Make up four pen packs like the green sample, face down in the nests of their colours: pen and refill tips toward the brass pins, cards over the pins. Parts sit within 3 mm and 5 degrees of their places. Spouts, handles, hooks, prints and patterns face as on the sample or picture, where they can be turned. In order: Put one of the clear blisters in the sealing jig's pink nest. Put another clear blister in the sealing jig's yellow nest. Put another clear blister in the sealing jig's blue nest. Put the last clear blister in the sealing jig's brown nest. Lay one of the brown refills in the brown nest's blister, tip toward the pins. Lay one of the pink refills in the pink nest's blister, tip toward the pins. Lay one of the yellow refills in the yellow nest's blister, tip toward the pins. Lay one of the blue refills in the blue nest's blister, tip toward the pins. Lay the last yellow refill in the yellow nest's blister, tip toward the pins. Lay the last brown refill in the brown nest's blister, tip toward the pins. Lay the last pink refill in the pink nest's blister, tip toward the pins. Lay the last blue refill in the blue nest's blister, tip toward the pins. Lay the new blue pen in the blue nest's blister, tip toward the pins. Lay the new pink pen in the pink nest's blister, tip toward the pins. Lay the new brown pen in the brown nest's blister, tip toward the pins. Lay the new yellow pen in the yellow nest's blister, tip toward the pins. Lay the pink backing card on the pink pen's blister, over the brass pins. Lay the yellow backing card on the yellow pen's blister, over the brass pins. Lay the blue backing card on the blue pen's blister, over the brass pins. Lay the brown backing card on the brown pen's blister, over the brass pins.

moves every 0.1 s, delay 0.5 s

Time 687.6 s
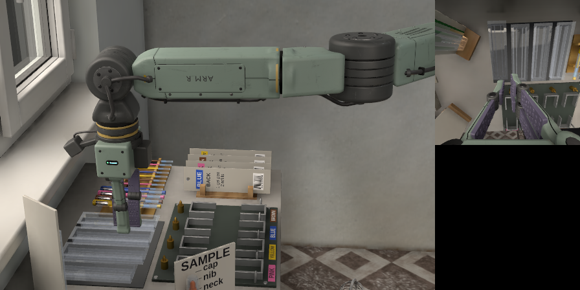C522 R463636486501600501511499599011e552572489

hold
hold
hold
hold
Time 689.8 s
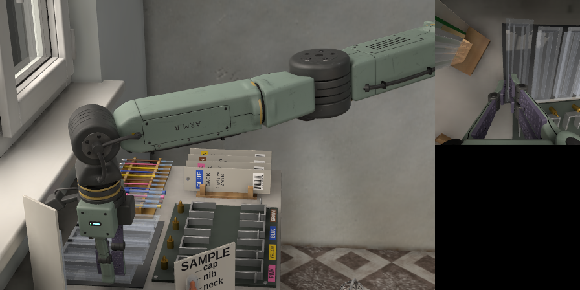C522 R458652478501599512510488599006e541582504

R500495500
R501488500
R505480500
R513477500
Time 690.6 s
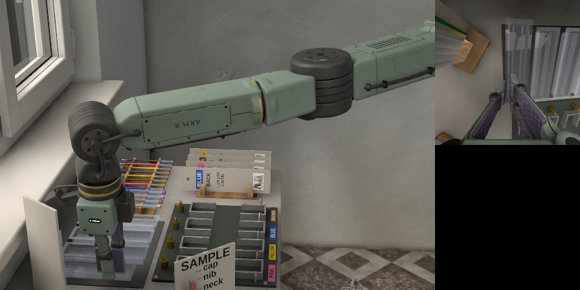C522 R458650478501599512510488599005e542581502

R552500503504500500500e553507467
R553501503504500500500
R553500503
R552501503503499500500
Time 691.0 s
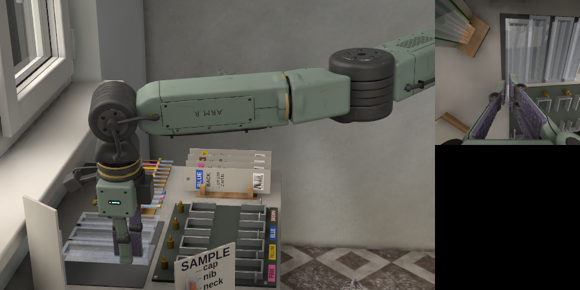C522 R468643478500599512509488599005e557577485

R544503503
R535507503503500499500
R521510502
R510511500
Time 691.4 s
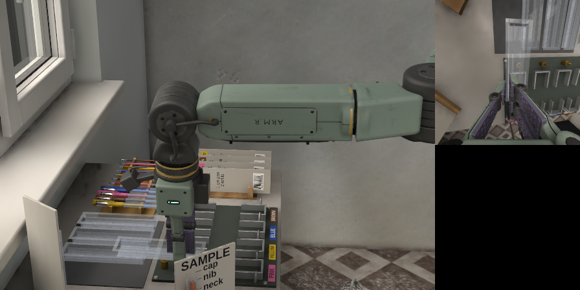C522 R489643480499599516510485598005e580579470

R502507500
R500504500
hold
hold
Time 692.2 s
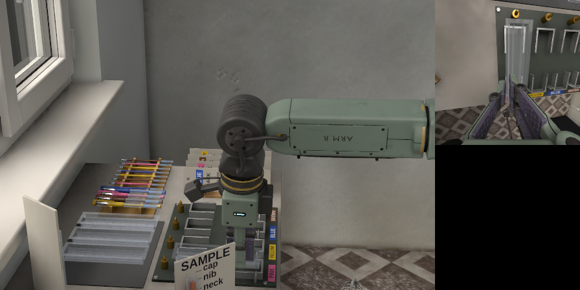C522 R510647481500598519509481598005e600582463

R501501500
R501502500
R501503500
R500503499
R501502499
R501503499
R500504500499499500500
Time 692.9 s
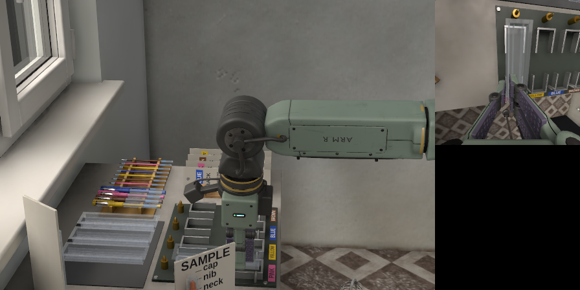C522 R510647481500598519509481598005e600582463

R499505501496499499500
R499504502493500499500
R499504502494500499500
R500503501497500500500
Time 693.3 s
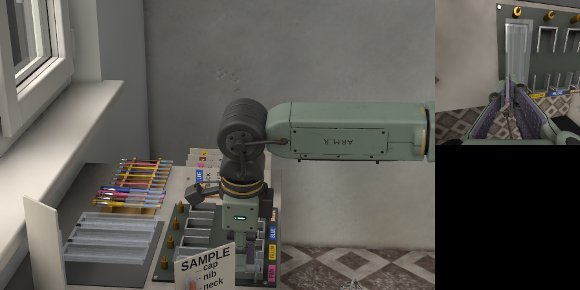C522 R510648480500598519509481598005e601582463

R500502500
R500501500500500500506
hold
hold
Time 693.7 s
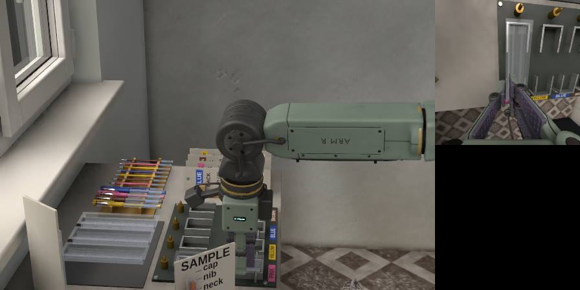C522 R510650481500599514508486599005e600582463

hold
hold
hold
R500494500
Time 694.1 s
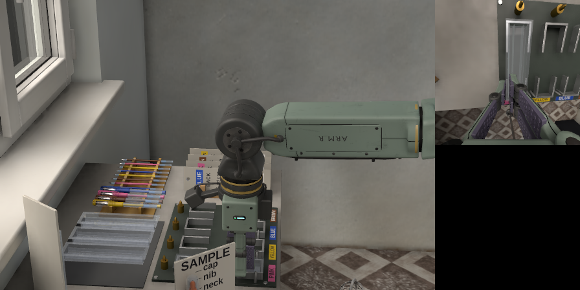C522 R510651481500599511508489599006e599581463

R498487500
R491483501
R482484503
R468490507501500500500
R457496508501500500500
R448499510502500500500
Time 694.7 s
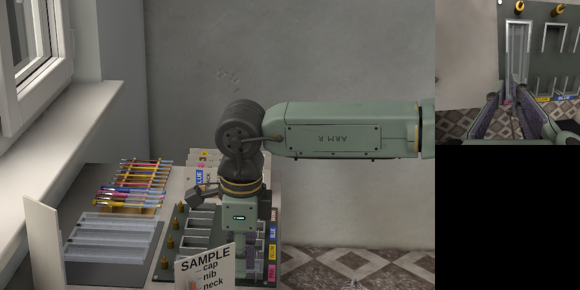C522 R510650481501599512508488599012e599581463

R447500510
R447501510501500500500
R446500510501500500500
R445500510501500500500
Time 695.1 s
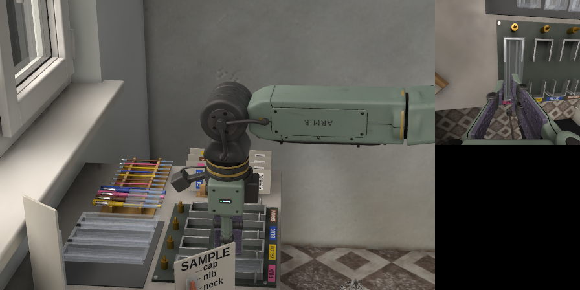C522 R503644482501599512508488599012e592578465

R448501509501500501500
R454503508
R462505507500500501500
R476507504
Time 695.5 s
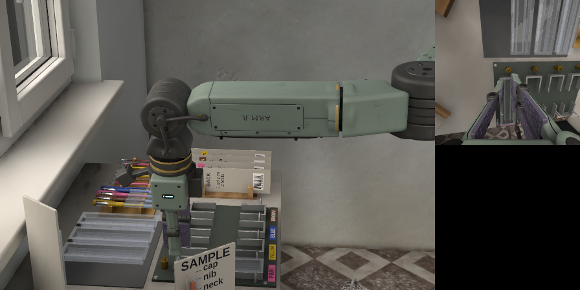C522 R481644487502599515508485599012e571578474

R489509502
R496508499
hold
hold
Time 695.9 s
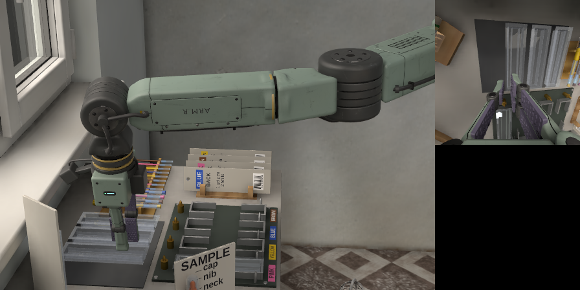C522 R460644491502598517508483598012e548579494

hold
hold
hold
hold
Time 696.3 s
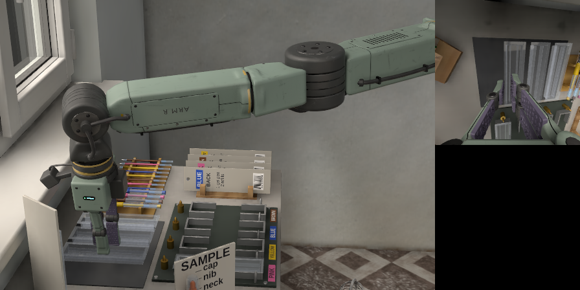C522 R454647492502598517508483598012e539580507

R500505499501500500500
R501510498
R501512499
R501510500
R500506501
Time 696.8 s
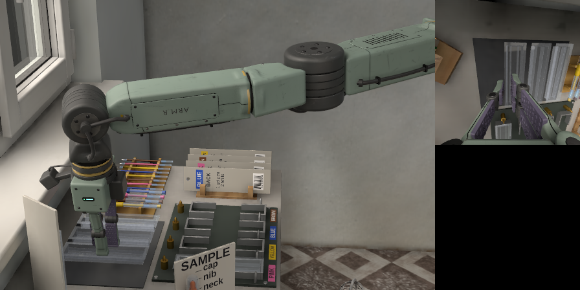C522 R454647492502599517508483598012e539580507

hold
hold
R500501500
R500501500500500500495
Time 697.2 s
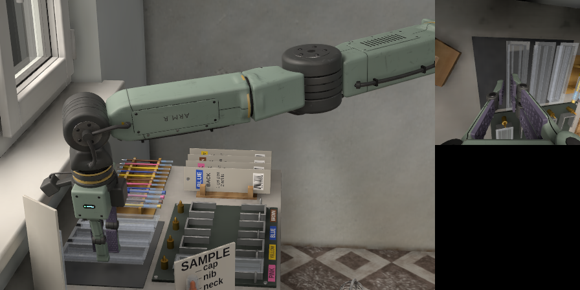C522 R454651491501598518508482598012e539582508

hold
hold
hold
hold
R500501500500500500497
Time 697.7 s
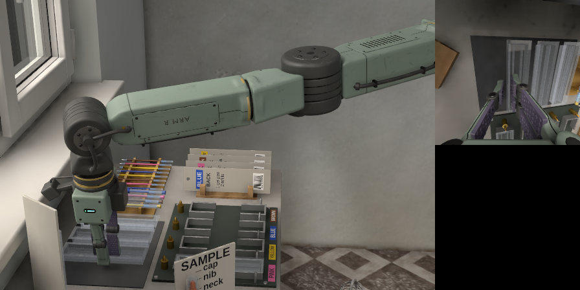C522 R454652492501598518508482598012e538583509

hold
hold
R500495500
R501488500
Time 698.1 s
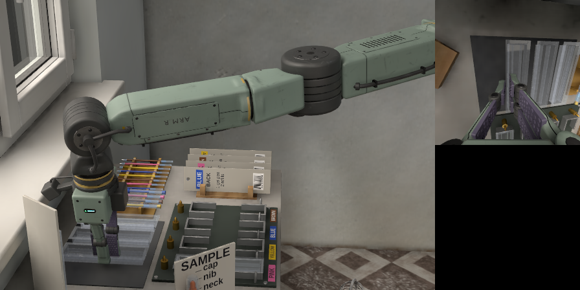C522 R454652492501598518508482598006e538583509

R505480500
R512477501
R524483502501500500500
R536492504502500499500
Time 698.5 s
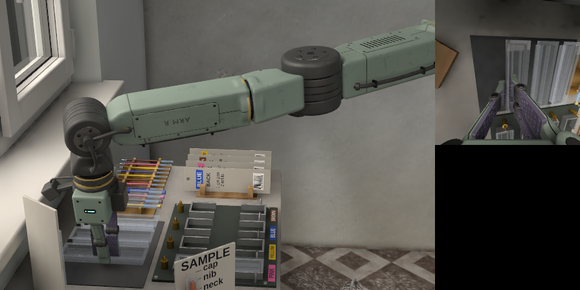C522 R454652492501598518508482598005e538583509

R546498505503500499500
R550499506504500499500
R552500506
R553500507503500498500e549507470
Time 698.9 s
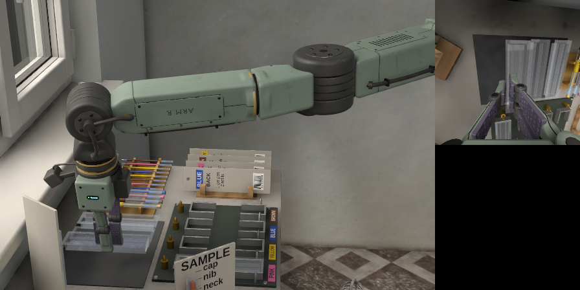C522 R456645492501598518508482598005e544579500

R552500507504500498500
R548501506
R541504504503501498500
R532508503
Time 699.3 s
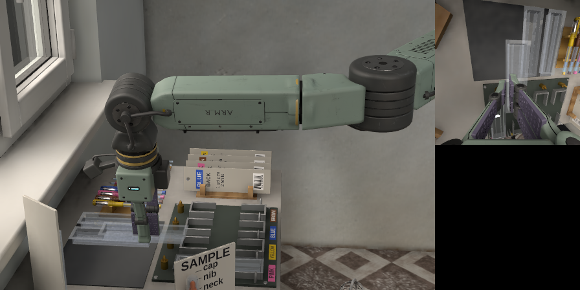C522 R474643494502598520508480598005e563579480

R518510502502500499500
R508510501
R502507500
R500503500
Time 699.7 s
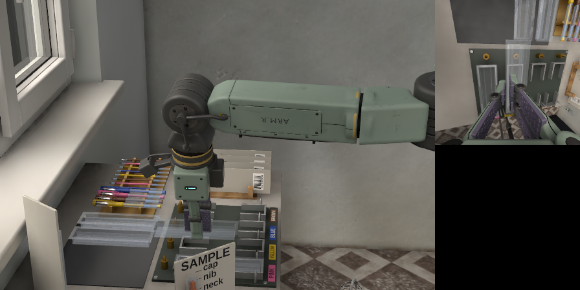C522 R495643496502597523508476597005e583581468

hold
hold
hold
hold
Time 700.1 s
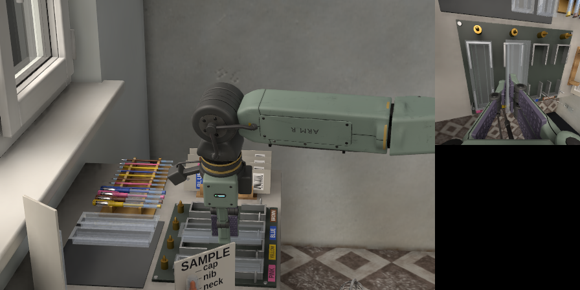C522 R504646497503597526508474596005e591584466

hold
R500501500499500500500
hold
R500502500499500499500
R500502500
R500503500
R499502499
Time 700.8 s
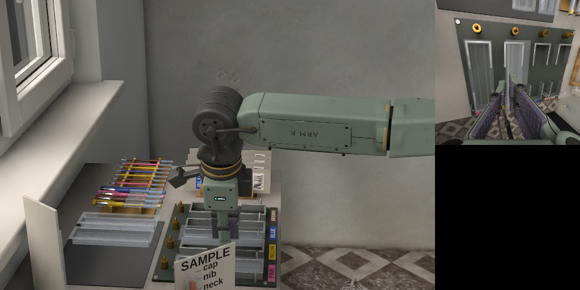C522 R504647497504597526508474596005e591584466

R499503499
R500504500499500501500
R500505501496500502500
R501505502494500502500
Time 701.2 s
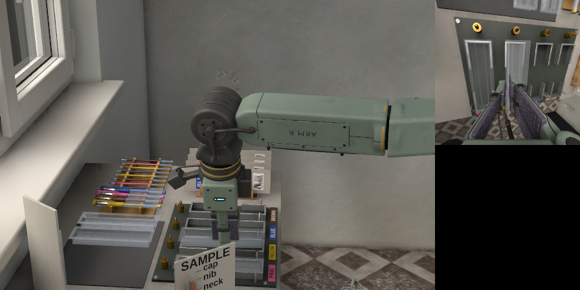C522 R504648497505597524508475597005e590584466

R501504502495500502500
R501503501497500501500
R500502500
R500501500499500500506
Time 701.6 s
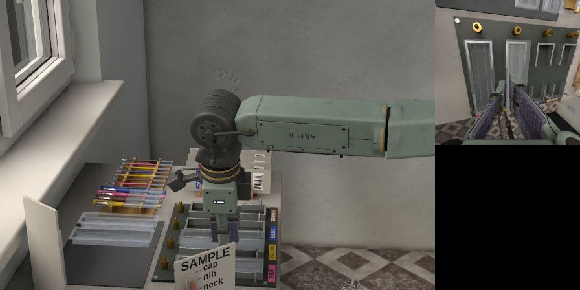C522 R504649497504597524508476597005e590584466

R500501500500500500500
hold
hold
hold
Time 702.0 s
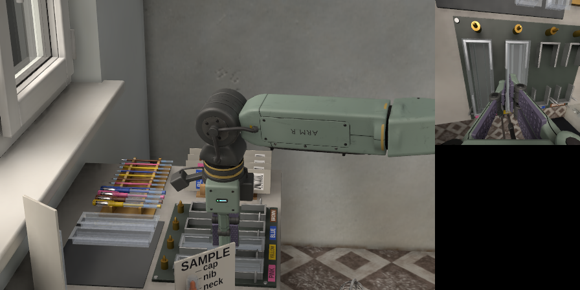C522 R504651498502598517508482598005e591584466

hold
R500493500
R498486500
R490482501
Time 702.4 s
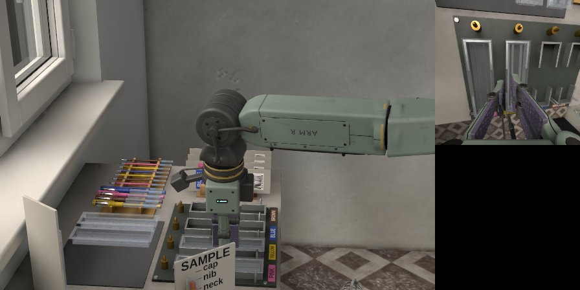C522 R504651498502599517508483598012e591584466

R479484503
R463490505
R451497507
R443500509
R442501508
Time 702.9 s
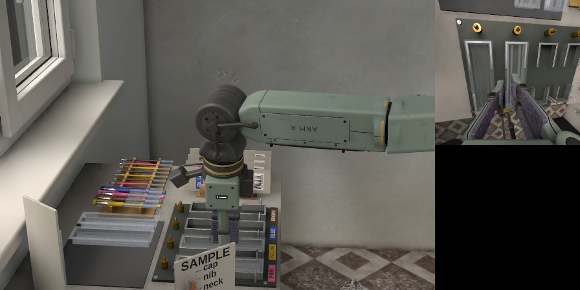C522 R504648498502599517508483598012e591582466

R443500508
R443500508
R447502507
R457505505
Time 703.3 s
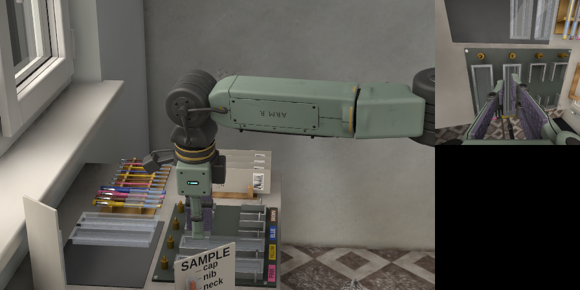C522 R490644500502598517508482598012e577580471

R472508504
R487510502
R496507499
R498503499
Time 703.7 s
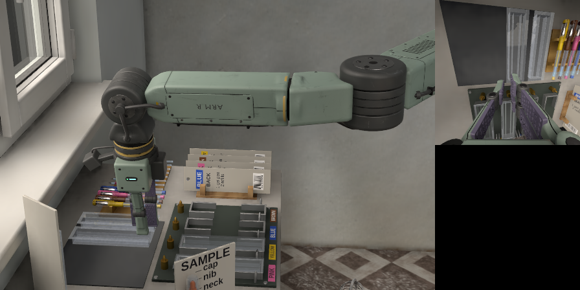C522 R466644503503598518508482598012e554579487

hold
R500501500
hold
hold
